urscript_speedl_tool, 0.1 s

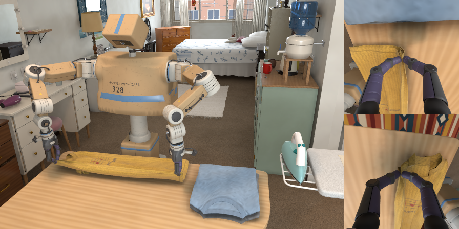R -604 761 1331, 4 98 17, 21 -18 96, 0, tips 0 -11 144, 0 6 143. L 10 763 1191, 4 98 17, -21 18 -96, 1, tips 0 10 144, 0 -7 144. Base. Camera 831, -1 37 93, 100 3 0

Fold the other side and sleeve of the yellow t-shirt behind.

speedl(in_tool([-0.005, -0.093, 0.057, 0.07, 0.01, -0.03]), a=5) # right
rq_move(255) # right
set_thumb([0.000, 0.000, 0.000]) # right
set_index([0.000, 0.000, 0.000]) # right
speedl(in_tool([-0.002, 0.091, 0.048, -0.14, -0.01, 0.00]), a=5) # left
rq_move(255) # left
set_thumb([0.000, 0.000, 0.000]) # left
set_index([0.000, 0.000, 0.000]) # left
set_base([0.000, 0.000, 0.00])
